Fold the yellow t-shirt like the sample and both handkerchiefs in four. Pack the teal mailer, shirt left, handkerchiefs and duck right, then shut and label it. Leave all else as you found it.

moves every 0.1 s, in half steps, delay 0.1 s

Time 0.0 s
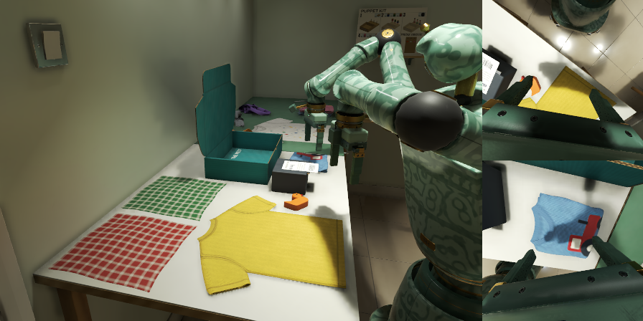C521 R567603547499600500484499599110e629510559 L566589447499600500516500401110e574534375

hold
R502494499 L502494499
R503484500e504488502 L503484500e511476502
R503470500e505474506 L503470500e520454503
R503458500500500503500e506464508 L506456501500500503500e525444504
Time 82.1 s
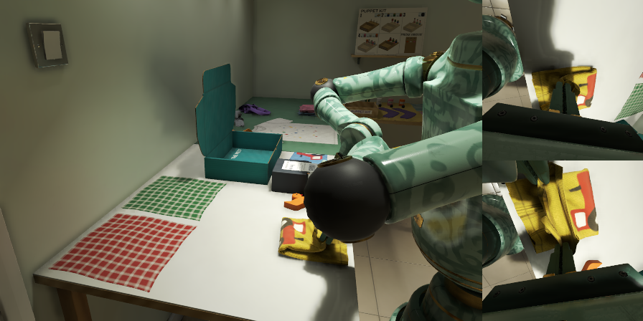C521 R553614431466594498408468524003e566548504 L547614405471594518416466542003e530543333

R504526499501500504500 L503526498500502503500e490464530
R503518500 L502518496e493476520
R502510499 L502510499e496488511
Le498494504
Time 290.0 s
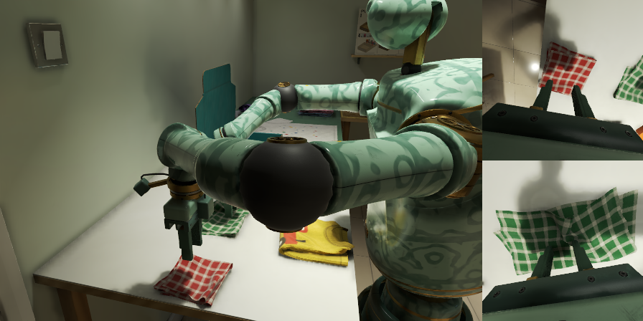C521 R493620452499600498525502597041e535549511 L475604385500600500525500597038e513537324

R500476500
R494478502
R487480502500500500505
R481482504
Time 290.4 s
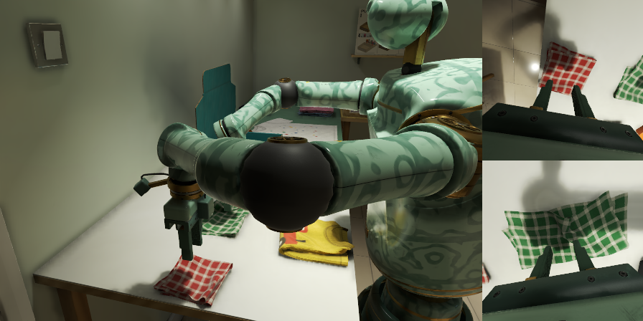C521 R491615452499600498525502597046e535547511 L475604385500600500525500597038e513537324

R479486506
R484490505
R490494503
R494496502
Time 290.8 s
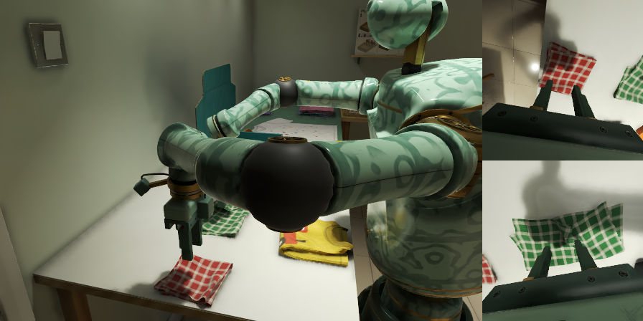C521 R488613453499600498525502597046e534546509 L475604385500600500525500597038e513537324

hold
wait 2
R503498500 L500498503500498500500
R503498500500500500496 L500498507500494500497
R505496504 L498500514500490500500
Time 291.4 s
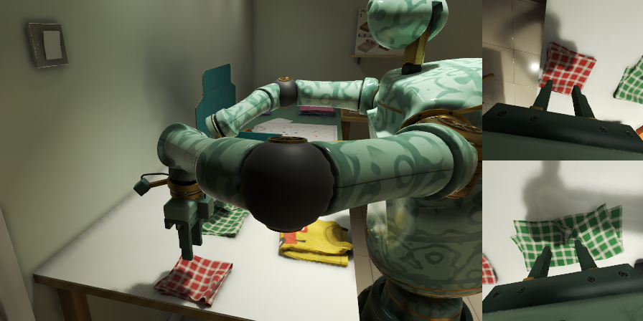C521 R488613453499600498525502597046e534546509 L475604386500600500524500597038e512537325

R508496504502500499491 L496500521500484500496
R509494506 L494500529500478500500
R512494506500500500493 L495500536500474500495
R514494509 L492502543498470501500
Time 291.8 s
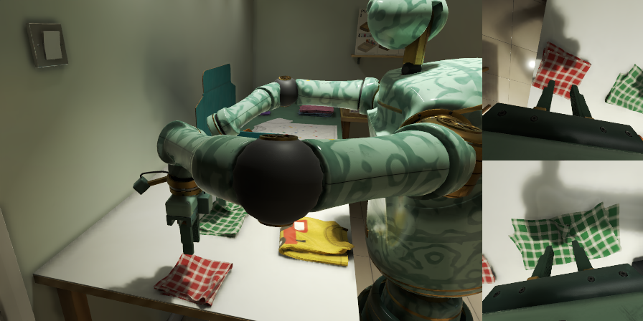C521 R489612455499600498525502597030e535545511 L474604392500600500509500600026e509538330

R516494511502500499494 L492502546498468501495
R516496511 L492504546500466500500
R516496508502500499493 L492504546500466500496e483502540
R516498508 L492506546501468502500e482502543
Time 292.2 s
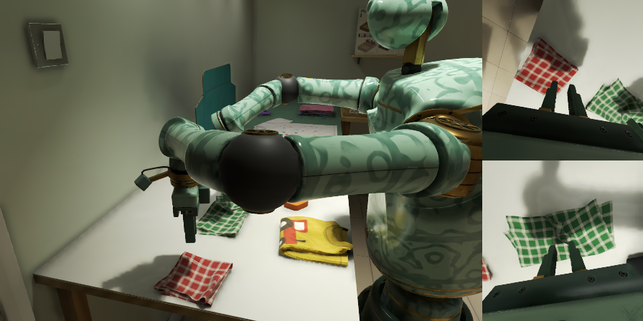C521 R492611456500600499525501597017e536544514 L472605400500600500487500599017e505539338

R517498510502500499496 L490506547501468502496
R517498510 L490506547500466500500
R517498510500500500497 L492506549500464500497
R518502511 L493510550498464501500
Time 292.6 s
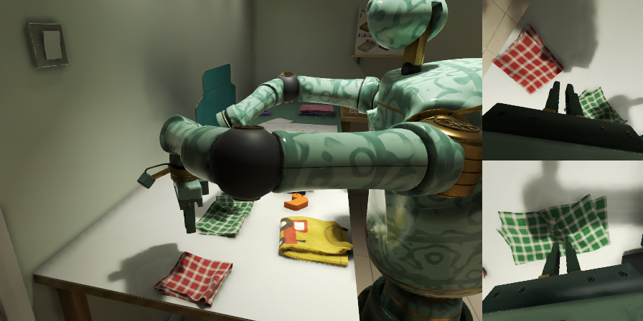C521 R496611459500600500525500597009e538543517 L470606412500600500460500592009e502540348

R521504512 L493512553498464501500
R521504512 L494514555501464502500
R521506512502500499497 L493516553501464502497
R520508510 L493520550500464500500
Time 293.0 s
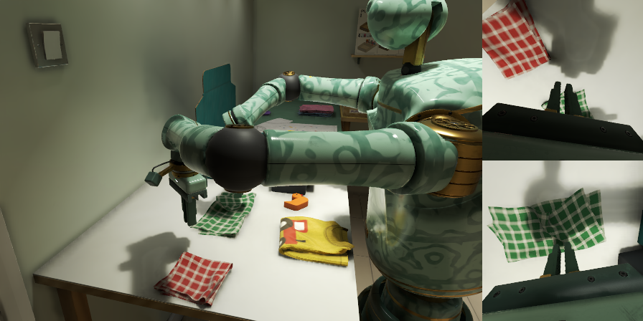C521 R499612461499600500525500597002e539543520 L468609422500600500440500580003e500544359

R518510511500500500495 L492520546500464500495
R516510511 L494522539501464502500
R513510508 L495520534501466502500
R509514506 L496522525500474500500
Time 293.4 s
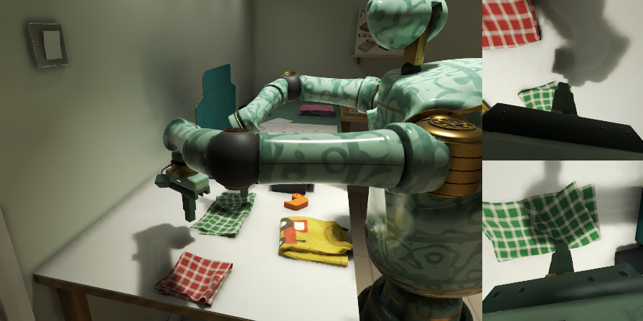C521 R503614463500600500525500597000e541544523 L467614431500600500421500561000e500548368

R506518505 L497520520500482500500
R504518505 L498520514501488502500
R504516502 L499514508501492502500
R503512500 L500510503
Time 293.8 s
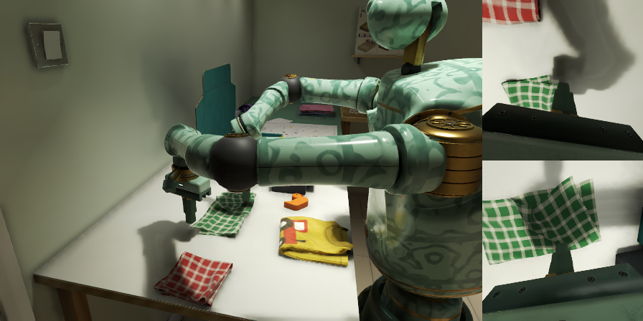C521 R504618464500600500525500597000e541546524 L466619435500600500413500550000e500551372

R503508500 L501506502500498500500
hold
hold
R500498500
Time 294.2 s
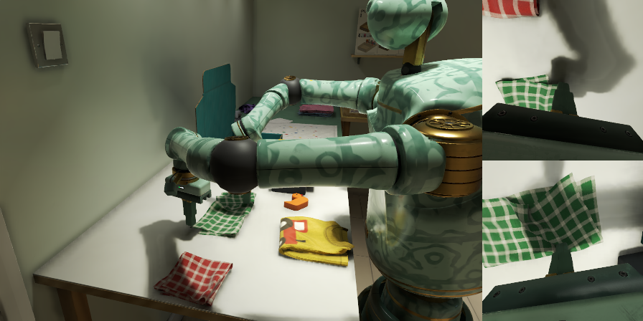C521 R504619464500600500525500597000e541547524 L466620435500600500413500549000e500552372

hold
R500500500 L500500500
R502506499 L500506503
R503510500499500498500 L500510503498500501500
L500508503
R500502500
